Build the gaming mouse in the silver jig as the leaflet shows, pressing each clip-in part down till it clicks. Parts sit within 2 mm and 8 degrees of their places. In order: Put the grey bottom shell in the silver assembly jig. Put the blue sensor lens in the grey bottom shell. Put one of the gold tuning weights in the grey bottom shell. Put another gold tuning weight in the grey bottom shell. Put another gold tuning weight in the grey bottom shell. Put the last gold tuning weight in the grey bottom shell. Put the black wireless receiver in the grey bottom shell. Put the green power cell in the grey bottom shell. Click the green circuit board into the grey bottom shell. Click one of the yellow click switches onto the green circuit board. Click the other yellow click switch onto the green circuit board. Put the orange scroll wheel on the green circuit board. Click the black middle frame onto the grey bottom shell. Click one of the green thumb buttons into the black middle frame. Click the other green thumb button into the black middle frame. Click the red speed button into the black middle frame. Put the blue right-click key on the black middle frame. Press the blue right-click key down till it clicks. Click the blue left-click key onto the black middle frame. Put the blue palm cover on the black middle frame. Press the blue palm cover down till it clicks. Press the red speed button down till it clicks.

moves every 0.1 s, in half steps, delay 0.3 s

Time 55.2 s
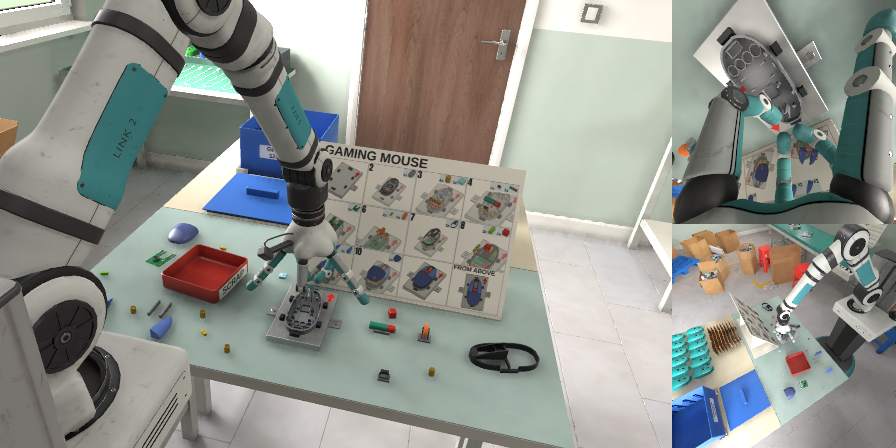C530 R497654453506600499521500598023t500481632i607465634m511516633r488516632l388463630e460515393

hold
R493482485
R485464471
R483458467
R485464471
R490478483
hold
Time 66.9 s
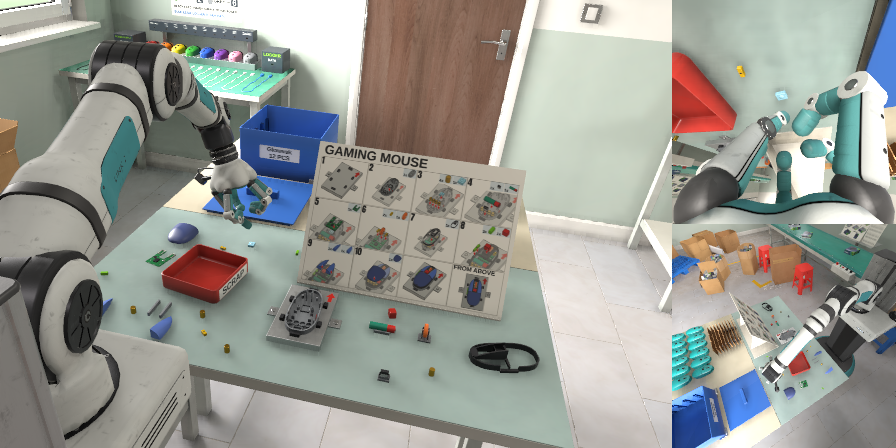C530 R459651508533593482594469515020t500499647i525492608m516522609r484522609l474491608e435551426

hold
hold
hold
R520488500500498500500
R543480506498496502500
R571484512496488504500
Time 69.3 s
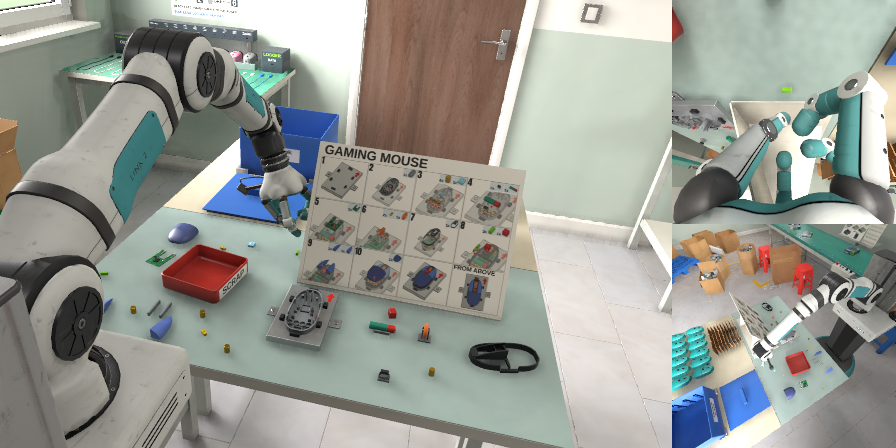C530 R488651500533593482590475535020t500500647i525492608m516522609r484522609l474491608e448546422

R502532498
R502526498
R502518498
R500510498
R500506498
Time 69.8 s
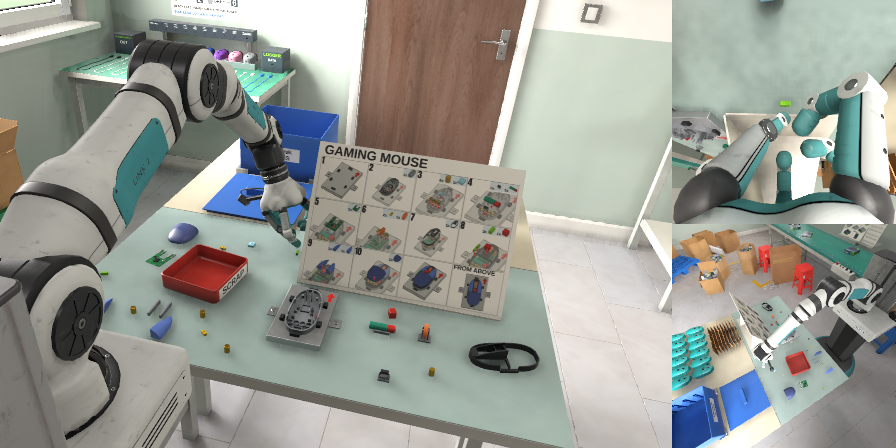C530 R488659500533593482590475535020t500500647i525492608m516522609r484522609l474491608e449551424

hold
Rt500499500
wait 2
R502500498t500498501
hold
R502500498
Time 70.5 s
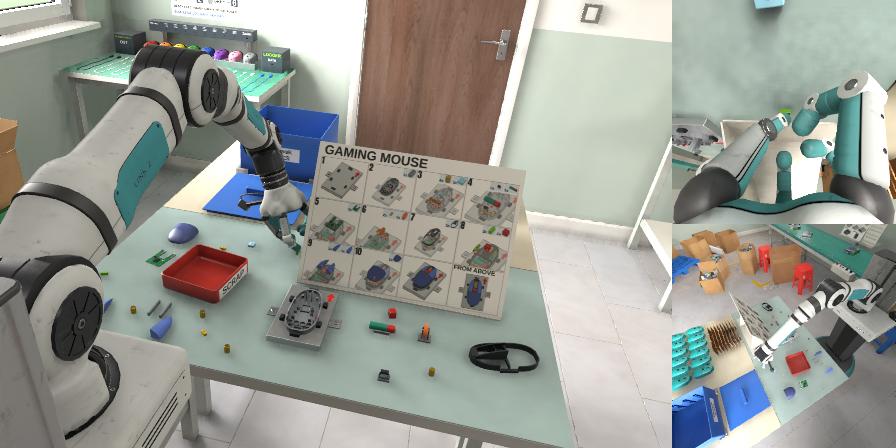C530 R488661500533593482590475535021t500501646i525492608m516522609r484522609l474491608e449552424

Rt500497501
Rt500497502
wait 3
R500502498t500496502
R493502495
R487502493
R483500491
R481500490t500494503
R481500490
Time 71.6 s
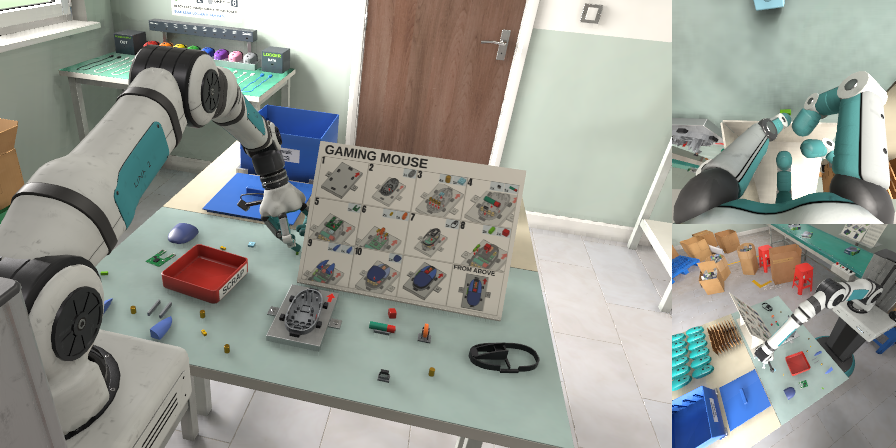C530 R487661499533593482590475535021t500502645i525492608m516522609r484522609l474491608e448551424

R481500490t500494503
R481502488
R481500490
R481500490t500494503
R481502490
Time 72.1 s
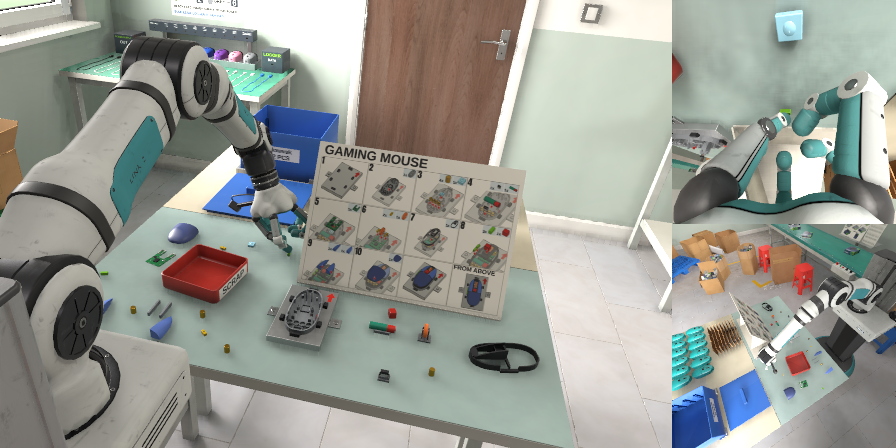C530 R482661498533593482590474535020t500501646i525492608m516522609r484522609l474491608e446548423

R481502490
R481502490
R483502490
R485502491t500494504
hold
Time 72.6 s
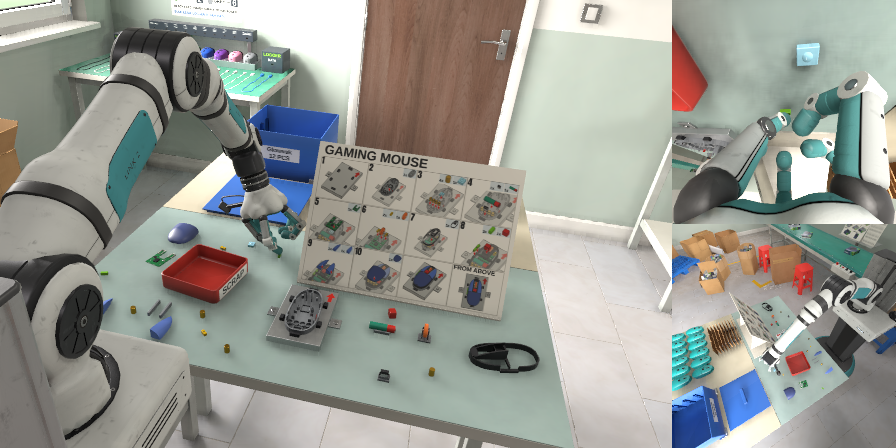C530 R477661496533593482590474535020t500501646i525492608m516522609r484522609l474491608e443546423

Rt500493504
R500502496
Rt500491504
R500500496t500493503
R500488496t500492503
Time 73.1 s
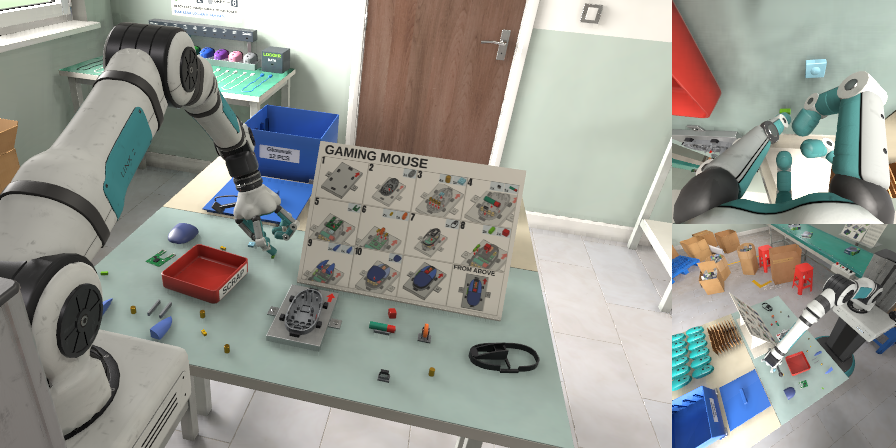C530 R474661495533593482590474535021t500501647i525492608m516522609r484522609l474491608e442545422

R500472496
R502454496t500499500
R502450496t500505498
R500468498t500506497
Rt500505498
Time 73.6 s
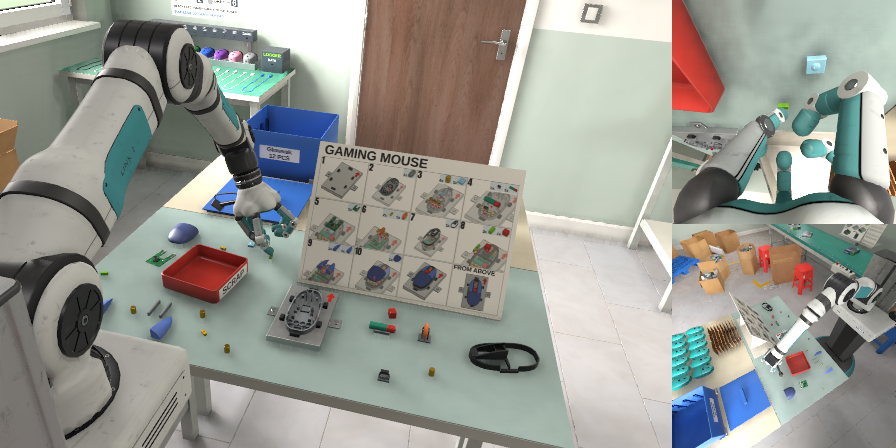C530 R474656495533593482590475535024t500493650i525492608m516522609r484522609l474491608e442541421

R502498498
hold
hold
hold
hold
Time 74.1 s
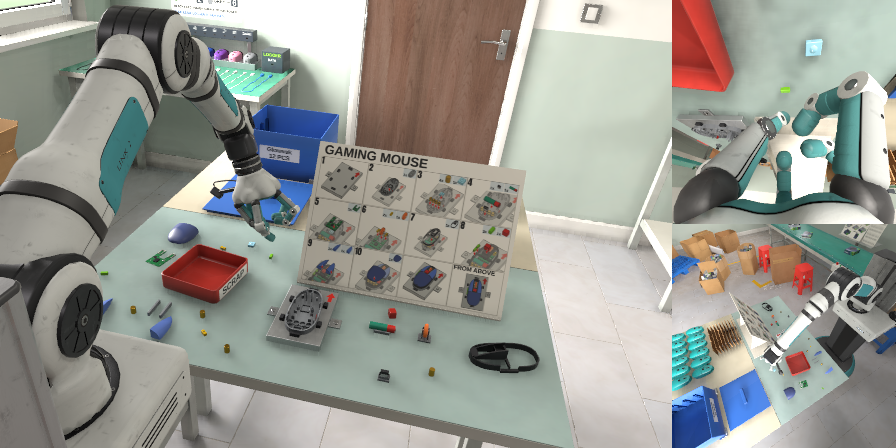C530 R474651494533593482590475535020t500500647i525492608m516522609r484522609l474491608e442539420

R482488502502494504500
R462480505505484510500
R450482507507472515500
R448492505510462521500
R448496505509456527500
R450496507507454528500
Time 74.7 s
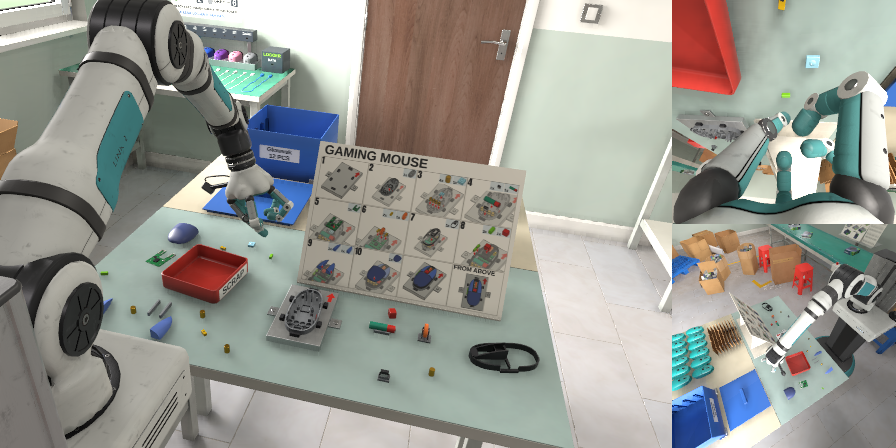C530 R467649496529595488587479545020t500500647i525492608m516522609r484522609l474491608e440534417

R451498509503456528500
R447502509501458528500
R455508508500470520500
R464512505499482512500
R480510502
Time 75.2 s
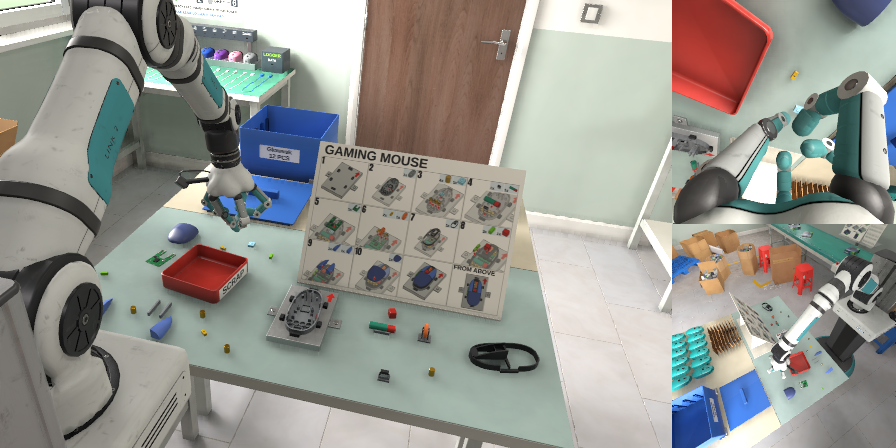C530 R451649499506600500563496577020t500500647i525492608m516522609r484522609l474491608e439530414

hold
hold
hold
hold
hold
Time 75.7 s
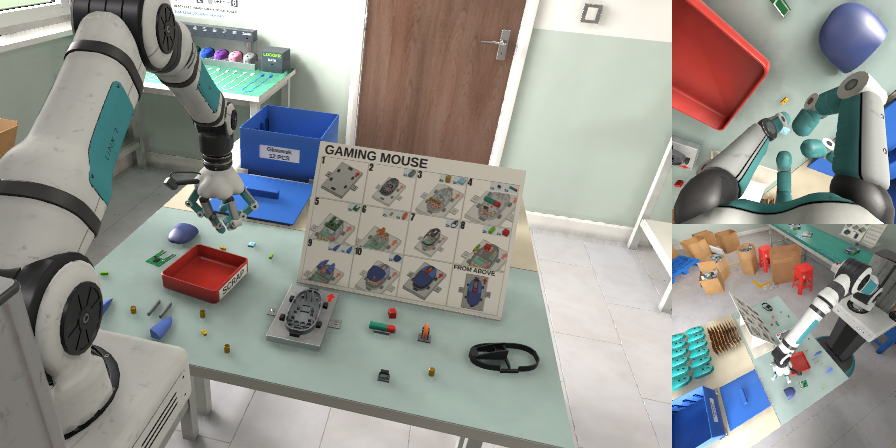C530 R446651500501600500557500582020t500500647i525492608m516522609r484522609l474491608e438531415

hold
R502512498
R502526498
R502532498
R502530498
R500524498
R500516498
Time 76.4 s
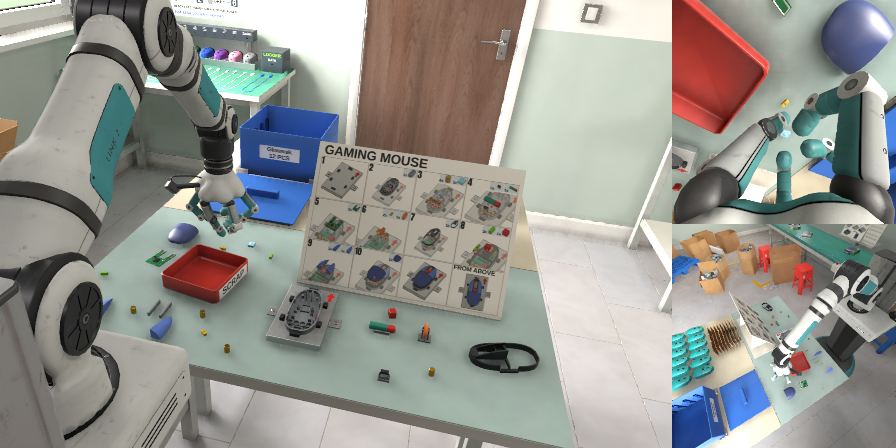C530 R446655500501600500557500582020t500500647i525492608m516522609r484522609l474491608e438534417

R502510498
R502506498
hold
hold
hold
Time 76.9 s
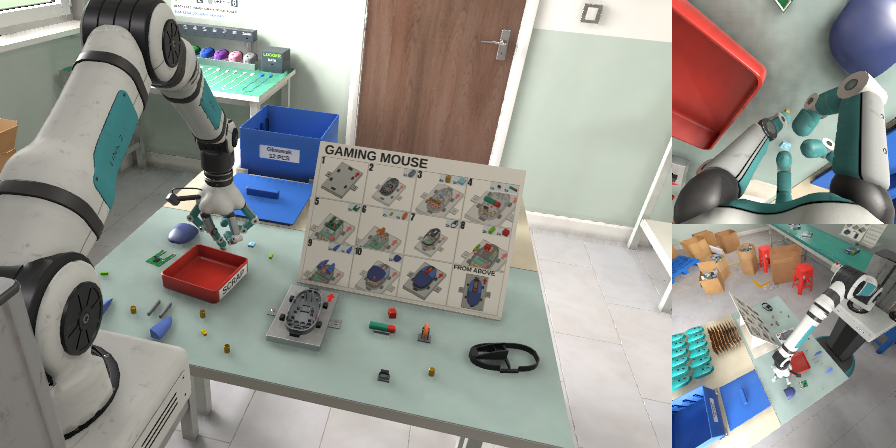C530 R446661500501600500557500582020t500500647i525492608m516522609r484522609l474491608e439536418

R502500498
R500500500
R496500502t500499500
R492500505
R488500505
R487500507
R489498507t500498501
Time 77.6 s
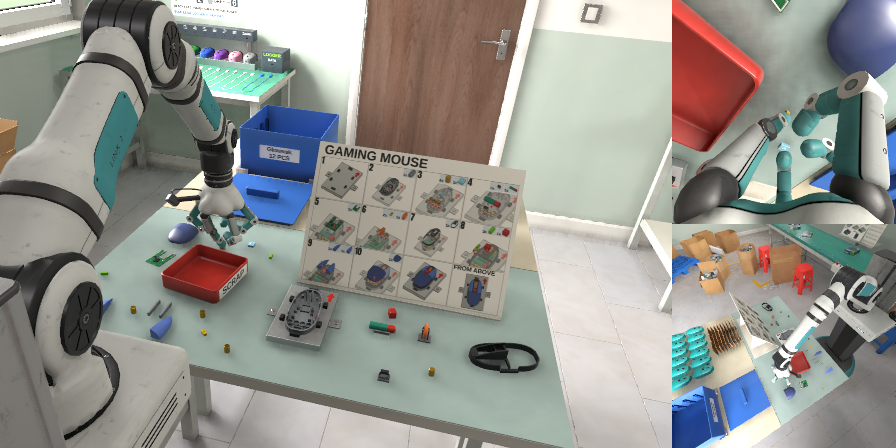C530 R445661501501600500557500582020t500501646i525492608m516522609r484522609l474491608e438537419

R492498505
R496498500
hold
hold
hold
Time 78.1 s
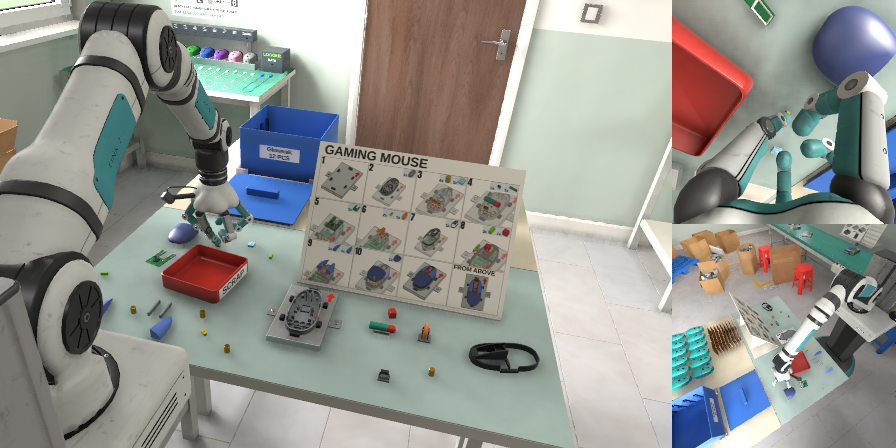C530 R442661502501600500557500582020t500500646i525492608m516522609r484522609l474491608e437538420

hold
R502484498t500499501
R502466498
R502452498
R502452498t500501500
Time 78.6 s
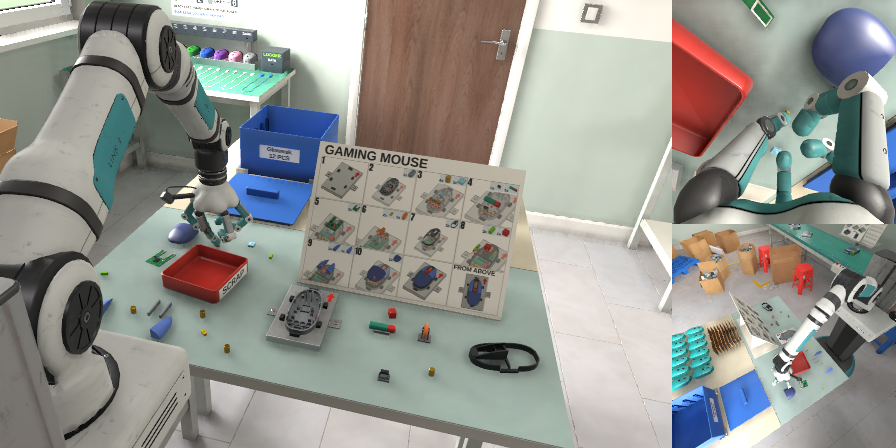C530 R442660502501600500557500582020t500499647i525492608m516522609r484522609l474491608e437538419

R500468498
Rt500501499
hold
hold
hold
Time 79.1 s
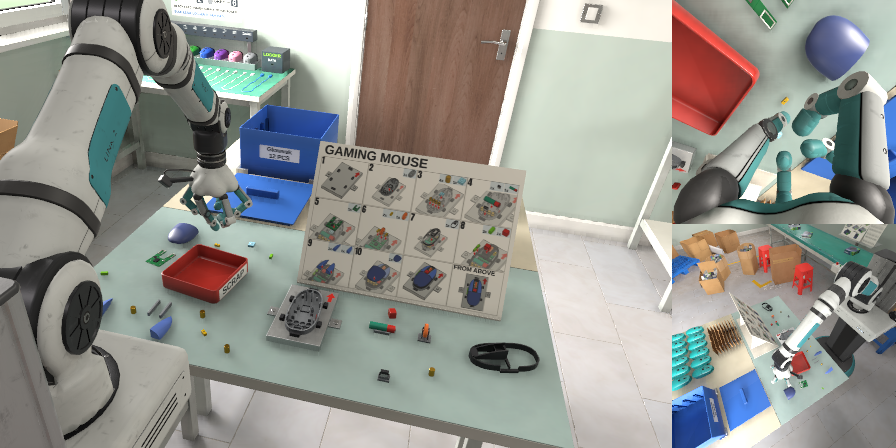C530 R442651502501600500557500582020t500500647i525492608m516522609r484522609l474491608e436533416

hold
hold
R502488498
R502480498
R502484498
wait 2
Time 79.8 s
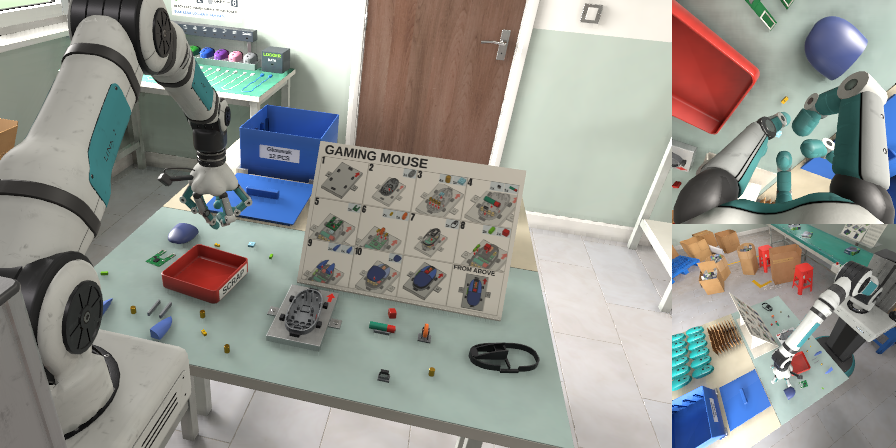C530 R442649502501600500557500582020t500500646i525492608m516522609r484522609l474491608e436532416

hold
Rt500499501i501500501
Rt500487506i506498513m502503511r498503511l494498513
Rt500457510i531490533m512516530r488516530l469490533
Rt500434506i565479531m528537538r472538538l438480533
Rt500426495i574476511m533545526r467545526l427477512
Rt500450491i559481490m524533510r476533510l443482491
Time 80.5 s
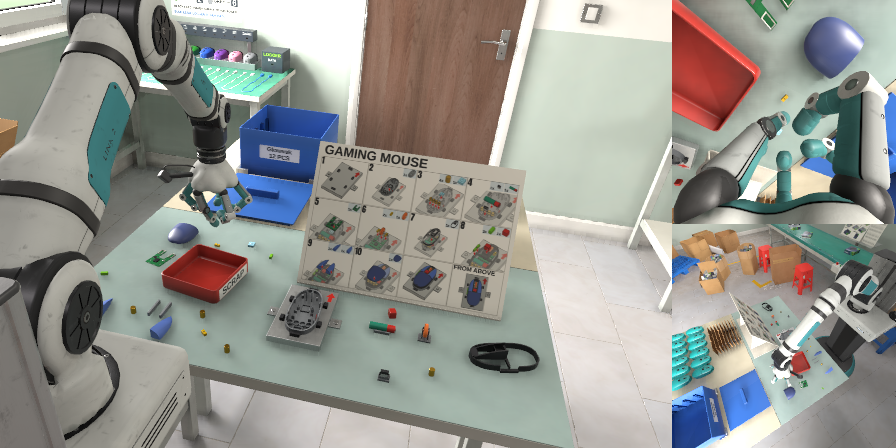C530 R442649502501600500557500582026t500493650i528491616m516523615r484523615l472491616e436532416

Ri530490485l469490485
Rt500491496m505508498r494508498l486495490
Rt500496498i504499496m503504499
Rt500503499i503499497m500500499r500500499
R502496498t500507500m497495500r503496500
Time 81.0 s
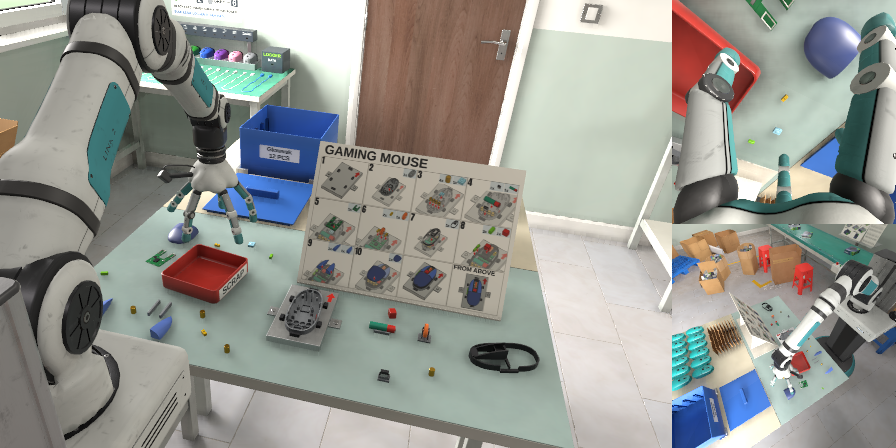C530 R442649502501600500557500582156t500413648i611464631m550569648r450569648l392465633e436532416

R502492498t500510500m495492500r505493500
R504490498t500511500m494492500r506492500
R506492497t500509500m494492500r506491500
R508492499t500506500m494491500r506491500
R510492499t500504500m494491500r506491500
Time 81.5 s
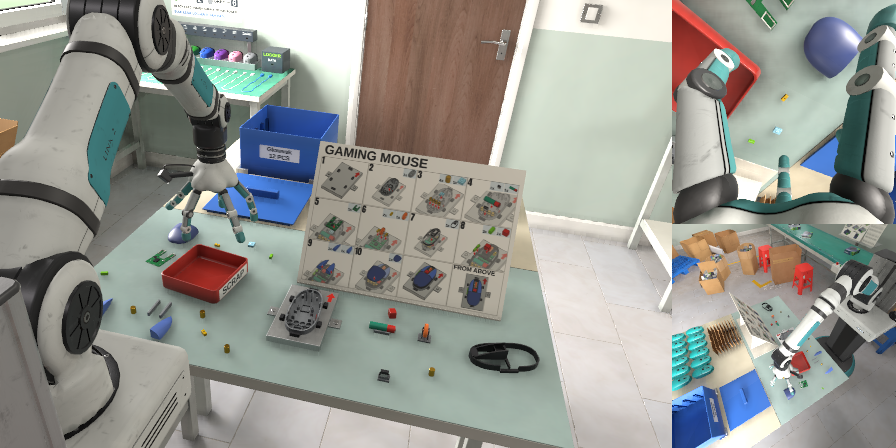C530 R442648503501600500557500582147t500419647i610464632m548566647r452566647l387463629e437532415

R512494499500498500500t500505500m494491500r506492500
R514496499500496500500t500506500m493491500r506492500
R516496499500494502500t500507500m493491500r507491500
R516496501500494502500t500508500m493491500r507491500
R518496500502494500500t500508500m493491500r507491500
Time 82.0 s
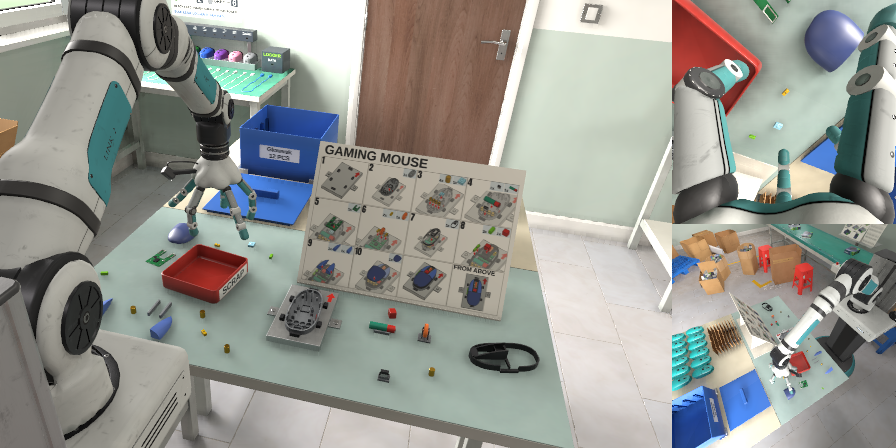C530 R445646503501600500556500583119t500430647i610464632m539553647r461553647l387463629e438532415

R518498500502492500500t500508500m493491500r506491500
R520496500500490500500t500508499m493491497r507491499
R522498500500490500500t500508500m493490494r507491495
R522498502500488500500t500509500m493490490r507490491
R522498502500488500500t500510500m494491489r506491489
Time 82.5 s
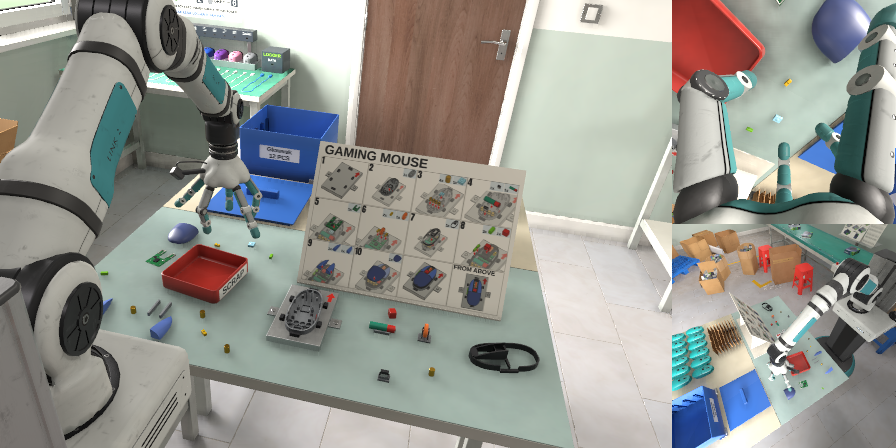C530 R449646504500600500551500586089t500442647i610464632m529540647r470541647l387463629e440532415

R522500502500488500500t500511496m494492491r506492490
R522502500500488500500t500511492m494492495r506492494
R520504500500488500500t500511489m494491498r506491497
R520504500500488500500t500511490m497495500r506492499
R518506500500488500500t500511493m497496500r503495499
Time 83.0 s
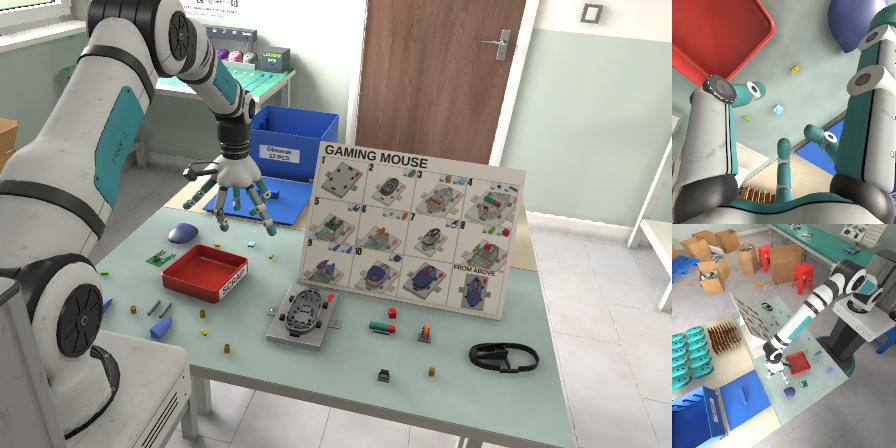C530 R455646505500600500540500591055t500457645i610464632m518525634r481526634l387463629e443534416

R516508501502490500500t500509497m498497500r503497500
R512510499502492500500t500507499
R510512499500492500500t500505500
R508512499500492500500t500505500
R508512499500492500500t500503499i502499498m499499499r501498499
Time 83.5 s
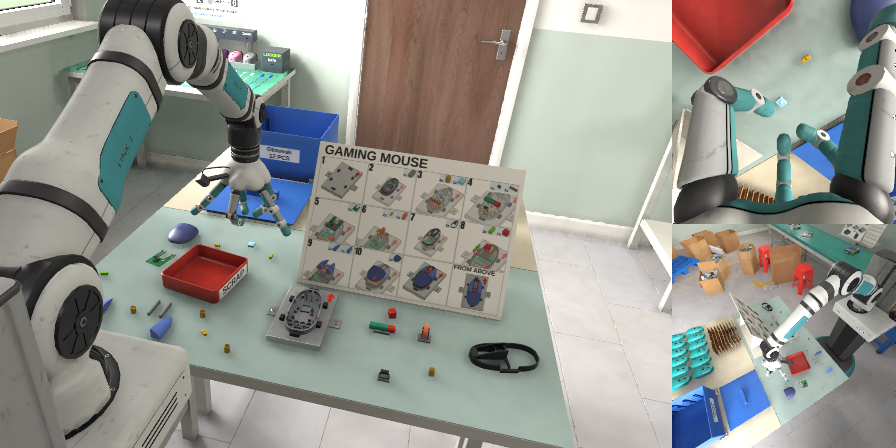C530 R460649505500600500530500595031t500473633i610464631m513518633r487518633l387463629e445536417

R506512497500492500500t500504498i500500499m497497498r502496498l503501503
R504510498500494500500t500501500i502499498m499500500r500499500l500500499
R504510498500496500500i503499497m500501500r499501500
R504510498502496500500r499502501
R502508498502496500500l496499496
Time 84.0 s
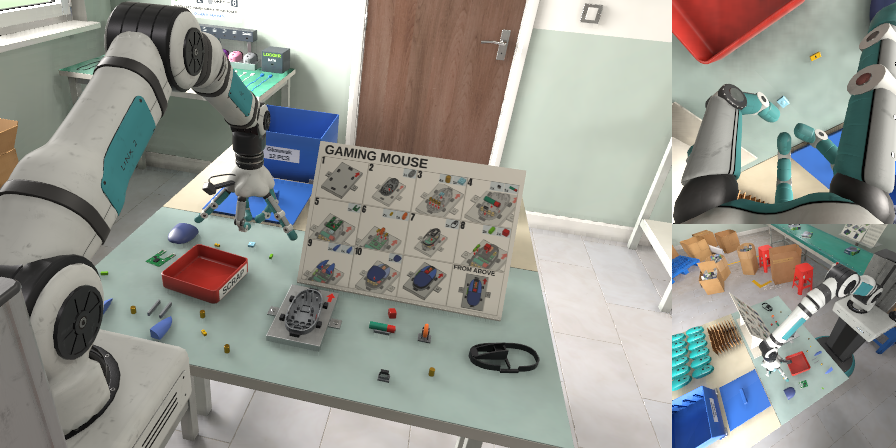C530 R461653506500600500523500597023t500480632i609465632m511515632r489515632l388464630e446539419

R500506498l496499496
R500508498500498500500i503499497
R502508498
R502506498
R502504498
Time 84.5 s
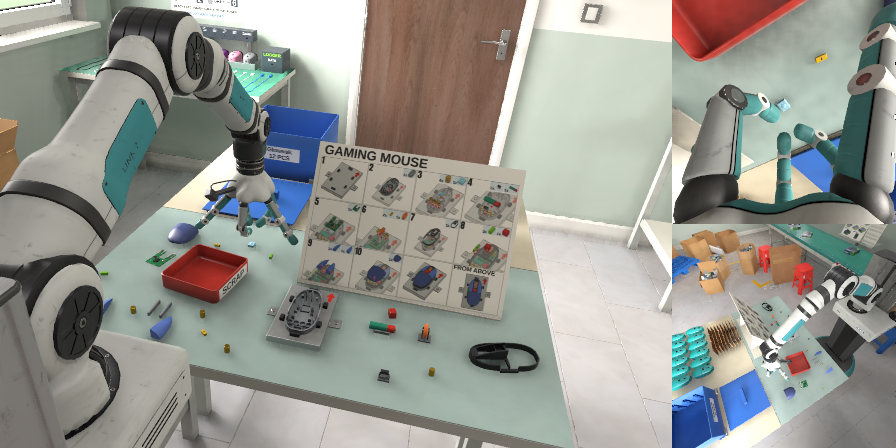C530 R461656506500600501520499598025t500479633i611464631m512517632r488516633l390464632e446540419

R502504498
R502504498
hold
hold
hold
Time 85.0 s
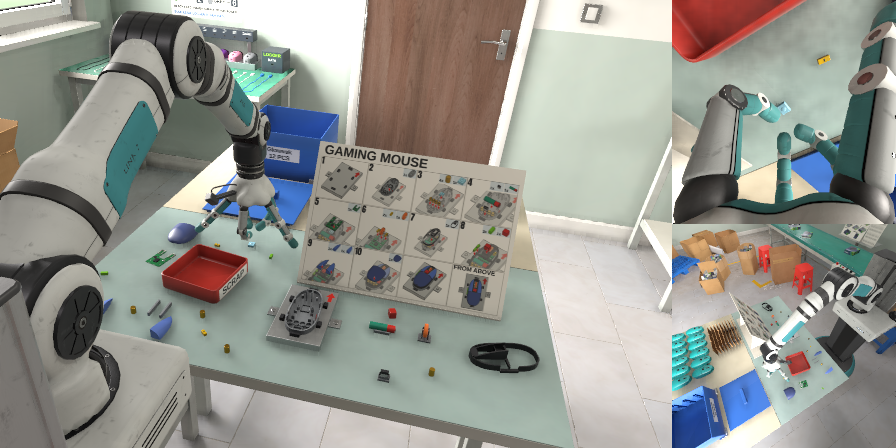C530 R462658506500600500519500598025t500479633i611464630m512517632r488517633l390464632e446541420

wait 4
R500518498
R500536498
R502536498500498500500
R502524498
R502512498
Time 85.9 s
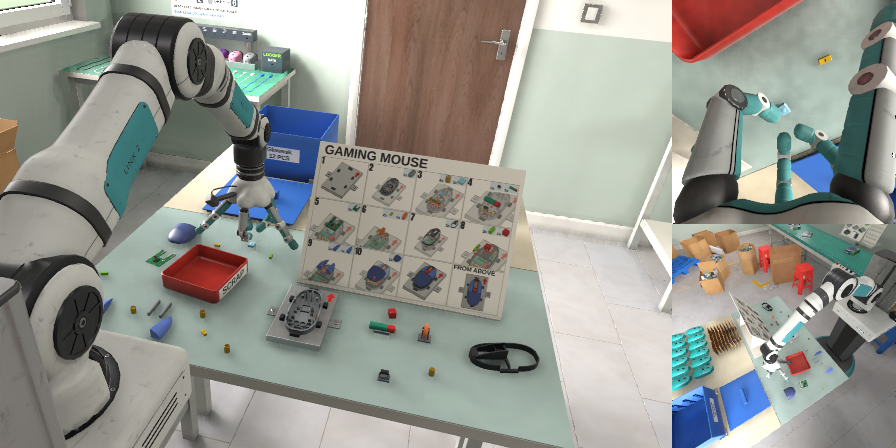C530 R461661506500600500519500598025t500479633i612464630m512517632r488517633l390464632e446544421

hold
hold
hold
Rt500504500i501500499m499497501r502497500l497499497
Rt500505500m498496501r503496500
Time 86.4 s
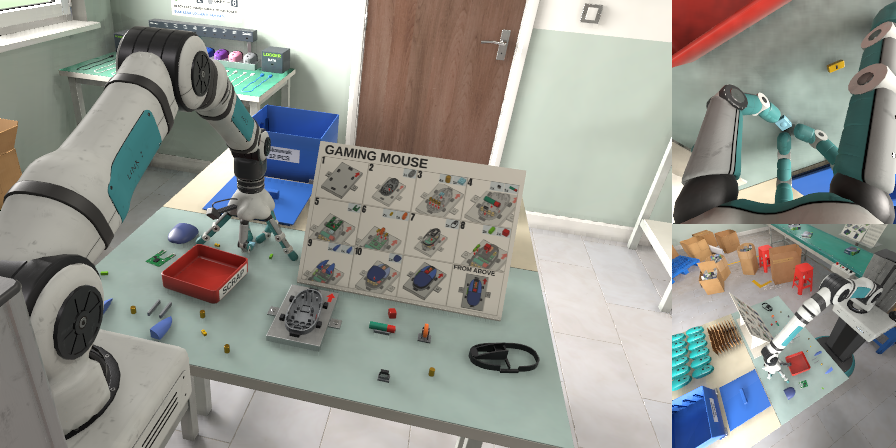C530 R462666506500600500519500598025t500479633i612464630m512517632r488517633l390464632e446546422

Rt500505500m497496500r503496500
Rt500505500i502499498m497496500r503496500
Rt500505500m496496500r503496500
Rt500501499m499499499r501499499
Rt500503496i499500500m498497496r502497496l499499499
Rt500506494i496501503m497495494r503495494l502501502
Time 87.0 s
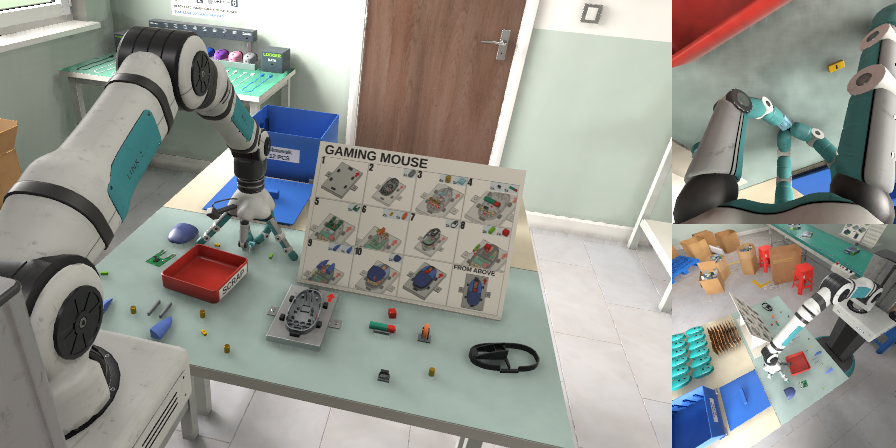C530 R462666506500600500519500598014t500485634i611464631m509513634r491512634l390464632e446546422

Rt500504497i494502505m498497497r502497497l504501503
Rt500503498i498501502m499498499r501498499
hold
Rl504501503
Ri499500500m499497498l505502503
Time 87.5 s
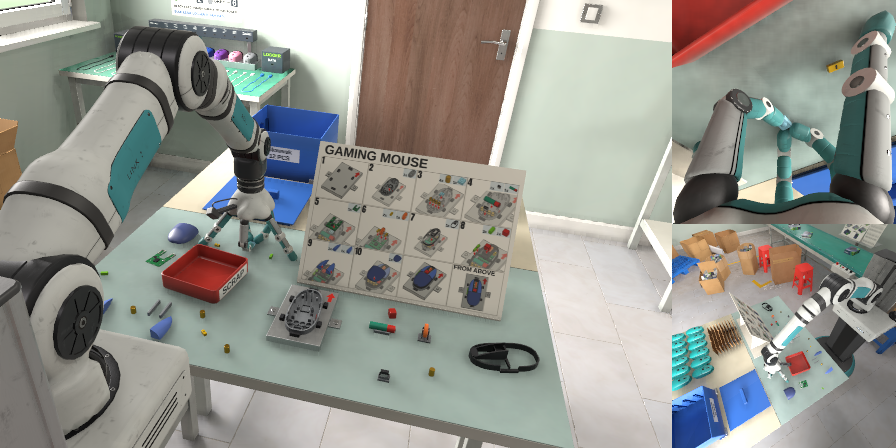C530 R461666506500600500518500598014t500485632i606466636m509512632r492512632l393465635e446546422

R500496498
R500490498
R500482498t500504498i495502503r501497498l504501503
R502474498t500504497i494502504m498496498l503501502
R501460494t500505496m498496497r502496497l504501503
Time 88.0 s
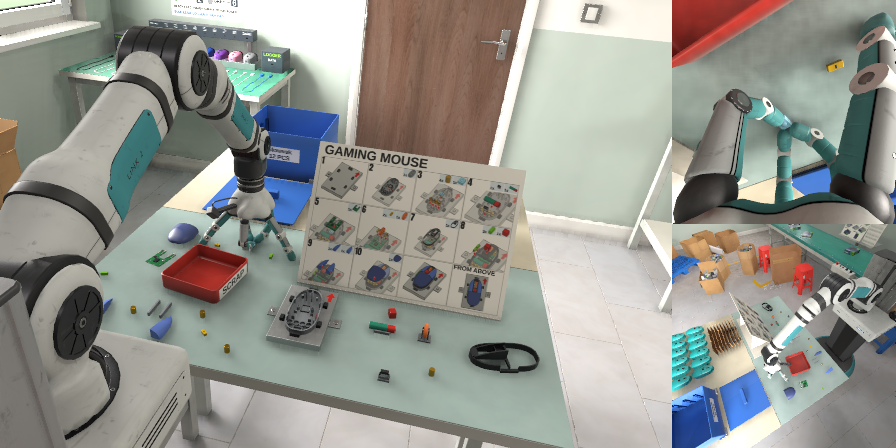C530 R462665506500600500519500598014t500485632i605466636m509512632r492512632l398467637e446545422

R503442490i495502503m497495497l505502503
R507436465t500506496i495502503m497495496r503495497l505502503
R513446426i495502503l506502503
R517464398500502500500i495501503r503495496l505502503
R518484388i495501503m497494496l505501503
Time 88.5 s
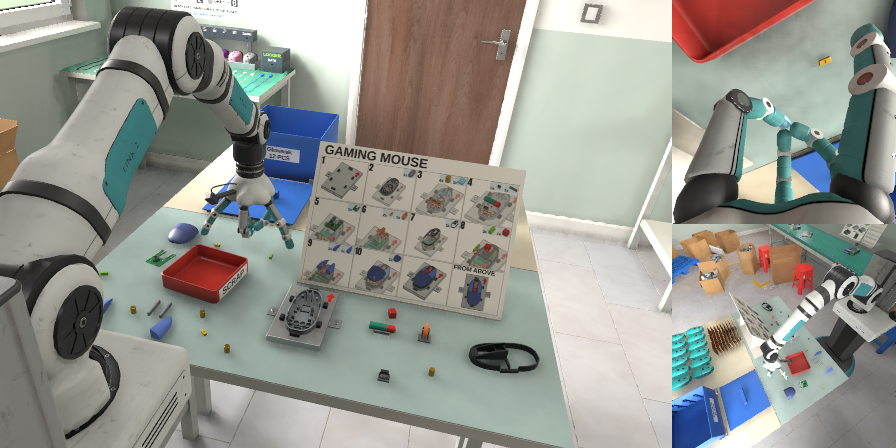C530 R462653502500600501518499598013t500486632i598468640m509512633r491512632l404469641e446536417

R522496386498502500500i495502503
R528498387
R540498392
R557498400
R572500411498502500500
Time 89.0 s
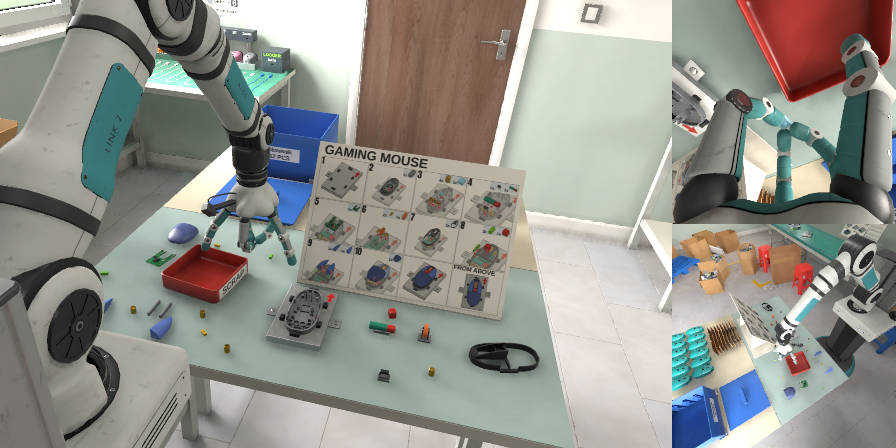C530 R468649473500600501520499598013t500485632i591471644m509512633r492512632l410470645e448516400

R585500424
R587508438
R576520451
R553532465
R526538482
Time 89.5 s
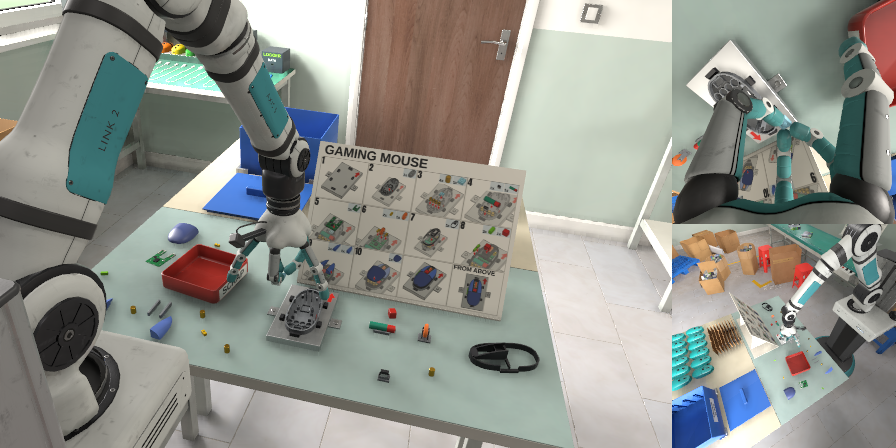C530 R488649450500600501521499598013t500485632i590471645m509512633r492512632l410470645e456511389

R509530493
R502514498
hold
hold
hold
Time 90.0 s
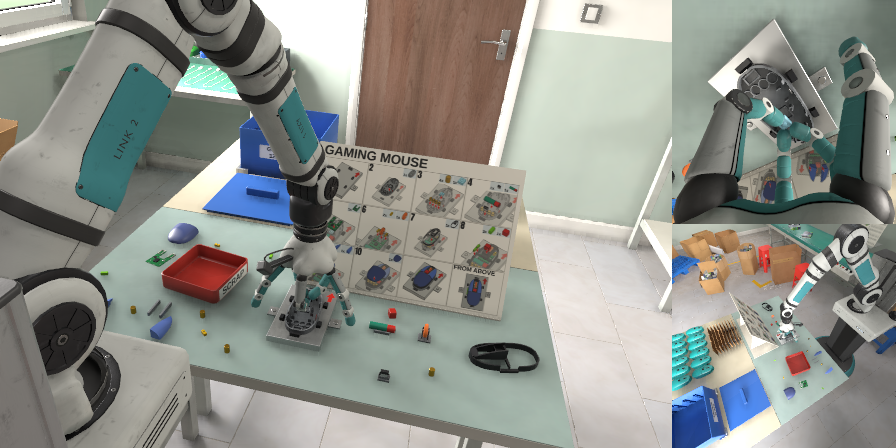C530 R496657445500600500521500598013t500485632i590471645m509512633r492512632l410470645e462515391

hold
R500498498
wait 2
R500504498500504500500
R500512498500506500500
R500514500
R500510500
R500506498
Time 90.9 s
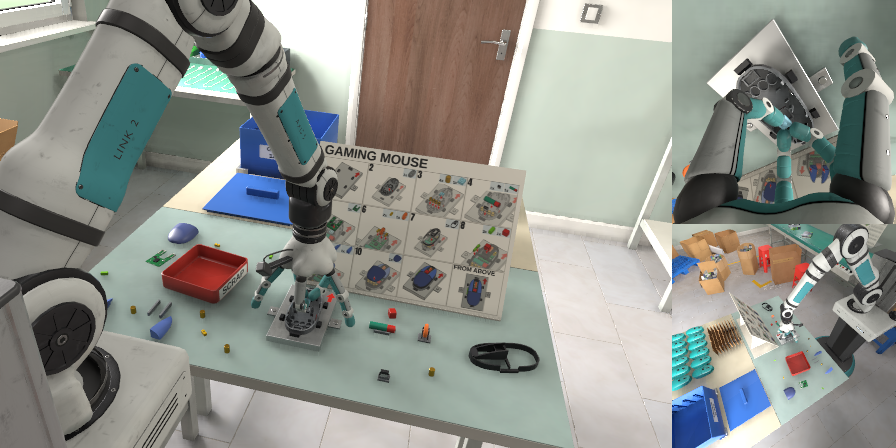C530 R496658445500600500523500597013t500485632i590471645m509512633r492512632l410470645e463516392

R500504498
R502502498
R504500498
hold
R500500500
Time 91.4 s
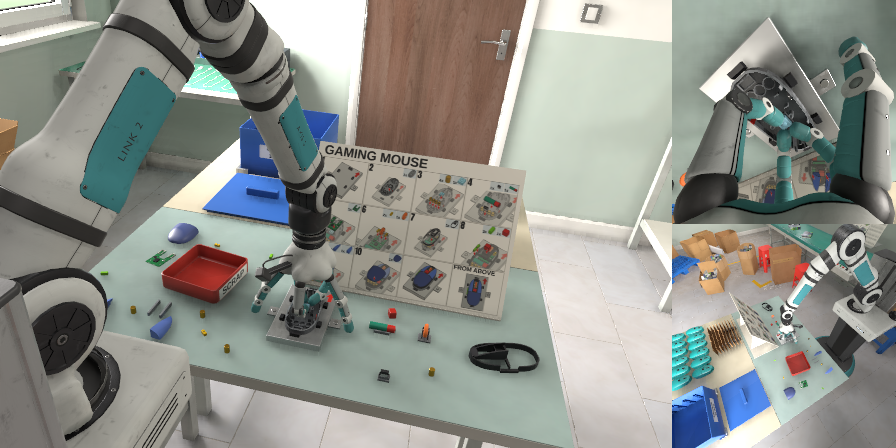C530 R496661445500600500523500597013t500485632i590471645m509512633r492512632l410470645e463517393

hold
R498498500
R498498498
R498498496
hold
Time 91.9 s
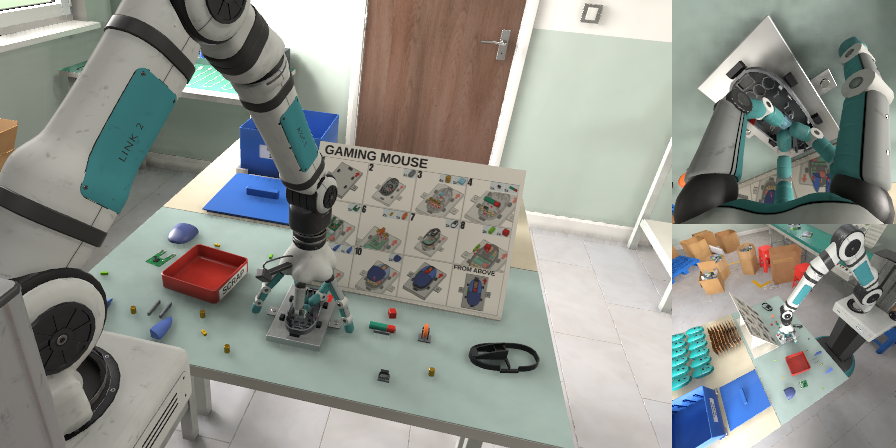C530 R496661446500600500523500597013t500485633i590471645m509512633r492512632l410470645e463517393

R499498494
hold
R501498494
R502500496
R500500498i499500500m496494494l501501500
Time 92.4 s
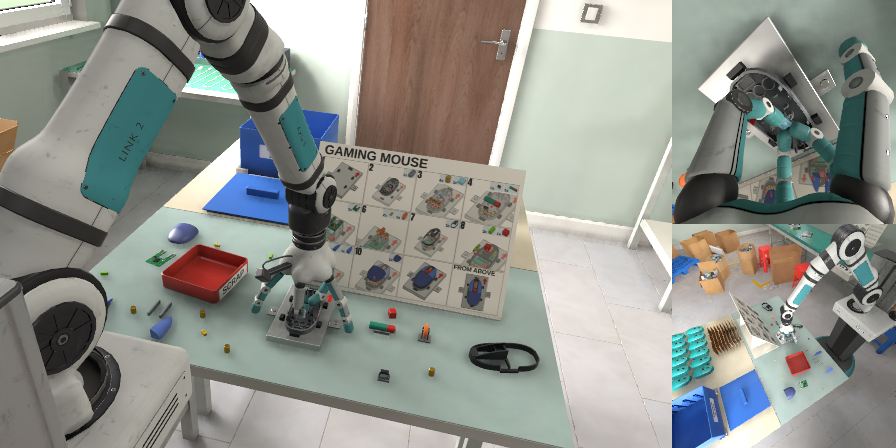C530 R496661445500600500523500597013t500486632i590471645m509512633r492512632l410470645e463517393

hold
hold
Rt500505496m497495496r502496497
Rt500502499m499498499r501499499
Rt500499500m500500501r500501500
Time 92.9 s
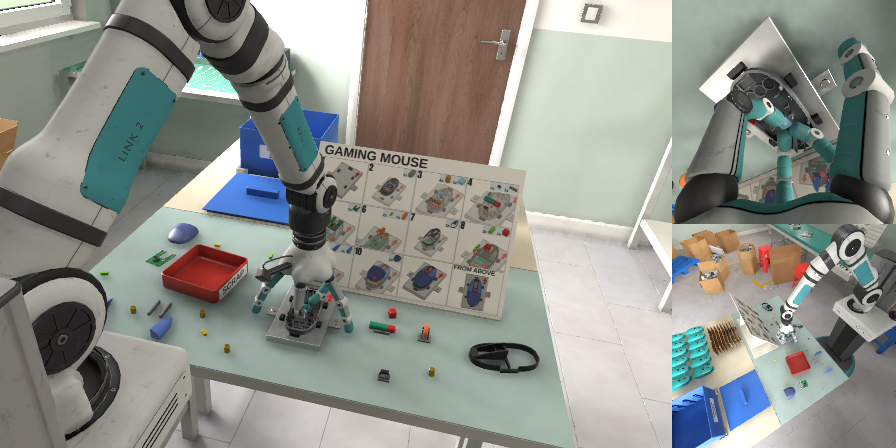C530 R496661445500600500523500597013t500486632i589471645m509512633r492512632l411471645e463517393

Rm500501500r499501500
Rt500498500m501501500
Rt500498500m501502500r499501500
Rt500497500m503503500r498503500
Rm502503500r498502500
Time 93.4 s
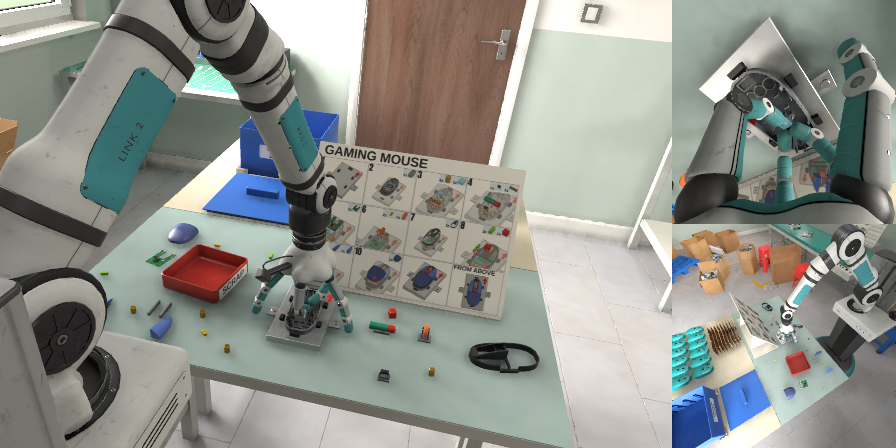C530 R496661445500600500523500597015t500485632i589471645m509513633r491513632l411471645e463517393

Rt500498500
hold
R500496500
R500482498
R500466498
